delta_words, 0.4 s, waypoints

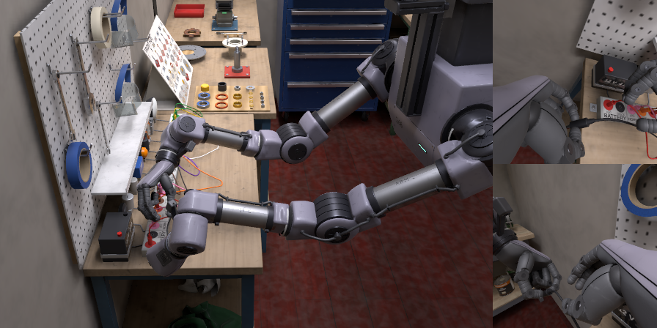R -209 826 993, 28 74 -61, -81 -17 -57, 22, tips 15 28 124, 22 65 125, 5 65 125, -11 40 66, -27 38 59. L -182 882 927, 15 62 77, 83 -50 25, 1, tips 15 -35 108, 22 -56 109, 5 -45 63, -12 -43 56, -28 -40 51. Base. Camera 1000, 0 56 83, 100 0 0

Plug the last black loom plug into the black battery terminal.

R right 4 up 2 near 26 tipnear 3 ccw 3t500500500i500500500m500500500r500500500l500500501 L right 0 close 1t503493496i500505497m500500500r500500500l500500500 B500500500
